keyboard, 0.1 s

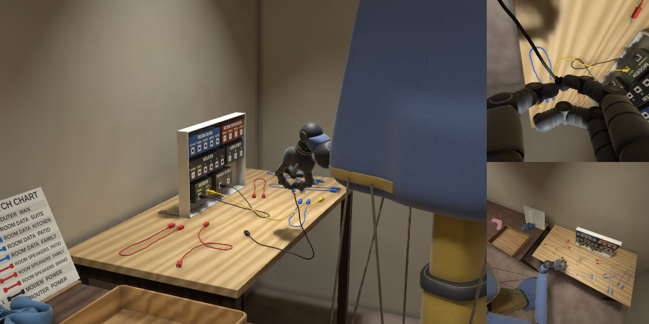R 162 579 2093, -23 79 57, -89 -41 21, 0, tips 0 -26 166, 15 1 171, -15 -25 119. Base. Camera 1573, 0 23 97, 100 0 0

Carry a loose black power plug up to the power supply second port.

> d4 r2 w7 q1
